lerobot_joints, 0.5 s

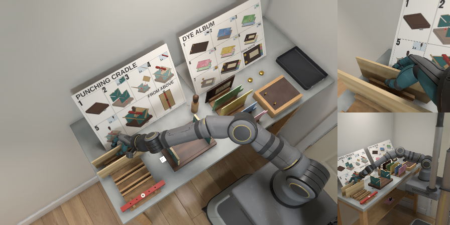R joints -16 69 47 65 80 -23 -62, 557 470 56, 0 64 -77, 100 0 0, 20, tips 13 23 104, 18 56 106, 4 56 105. Torso joints 565. Base. Camera 114 464 1155, 38 -22 -90, -55 -83 -3
{"j1.pos": -15.8, "j2.pos": 68.6, "j3.pos": 46.8, "j4.pos": 65.2, "j5.pos": 80.1, "j6.pos": -22.7, "j7.pos": -62.4, "grip.pos": 25, "thumb_x.pos": 12.9, "thumb_y.pos": 22.9, "thumb_z.pos": 104.2, "index_x.pos": 17.8, "index_y.pos": 55.5, "index_z.pos": 105.5, "middle_x.pos": 3.8, "middle_y.pos": 55.5, "middle_z.pos": 105.5, "t1.pos": 565.2, "forward.pos": 0.0, "left.pos": 0.0, "turn_left.pos": 0.0}

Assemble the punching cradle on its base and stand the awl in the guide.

{"j1.pos": -15.8, "j2.pos": 68.6, "j3.pos": 46.8, "j4.pos": 65.2, "j5.pos": 80.1, "j6.pos": -22.7, "j7.pos": -62.4, "grip.pos": 3, "thumb_x.pos": 13.0, "thumb_y.pos": 31.1, "thumb_z.pos": 105.3, "index_x.pos": 17.8, "index_y.pos": 44.2, "index_z.pos": 105.7, "middle_x.pos": 3.8, "middle_y.pos": 45.1, "middle_z.pos": 105.5, "t1.pos": 565.2, "forward.pos": 0.2, "left.pos": -0.1, "turn_left.pos": 0.0}
